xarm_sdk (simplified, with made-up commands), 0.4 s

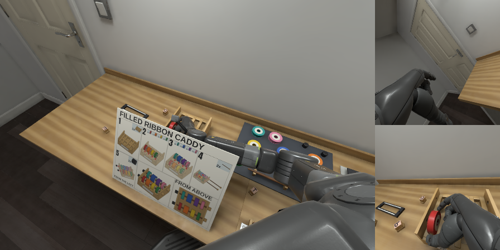R 549 -137 62, 53 50 -68, 69 -73 0, 43, tips 15 7 124, 15 86 125, 7 44 68, -10 42 60, -22 40 55. L 439 500 335, 57 0 -82, -82 0 -57, 72, tips 15 12 123, 15 -105 124, 6 -44 74, -10 -40 66, -22 -39 60. Base. Head -20 50. Camera 63 -25 669, 60 -22 -77, -34 -94 0
right.set_servo_cartesian([548.7, -136.7, 61.8, 179.9, -47.0, 43.5])
right.set_gripper_position(383)
right.move_thumb(15.0, 6.7, 124.3)
right.move_index(15.0, 85.7, 125.3)
right.move_middle(6.7, 44.2, 68.1)
right.move_ring(-10.3, 41.9, 60.3)
right.move_little(-21.8, 40.4, 54.9)
left.set_servo_cartesian([438.6, 500.2, 334.7, -145.4, 0.0, -90.1])
left.set_gripper_position(637)
left.move_thumb(15.1, 12.3, 123.0)
left.move_index(15.1, -105.5, 123.7)
left.move_middle(6.0, -43.8, 74.1)
left.move_ring(-9.8, -39.8, 65.8)
left.move_little(-21.6, -38.5, 59.9)
base.move(0.0, 0.0, 0.0)
head.move(-20.1, 50.0)

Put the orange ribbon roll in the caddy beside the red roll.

right.set_servo_cartesian([548.6, -137.2, 68.2, 181.8, -46.9, 42.1])
right.set_gripper_position(372)
right.move_thumb(14.9, 7.3, 124.4)
right.move_index(15.1, 85.5, 125.3)
right.move_middle(6.7, 43.9, 73.3)
right.move_ring(-10.3, 40.5, 64.1)
right.move_little(-21.0, 39.1, 57.9)
left.set_servo_cartesian([438.5, 500.2, 334.7, -145.4, 0.0, -90.1])
left.set_gripper_position(635)
left.move_thumb(15.0, 12.0, 123.1)
left.move_index(15.4, -105.7, 124.2)
left.move_middle(6.1, -43.7, 74.0)
left.move_ring(-9.9, -39.9, 65.7)
left.move_little(-21.3, -38.5, 59.8)
base.move(0.0, 0.2, 0.0)
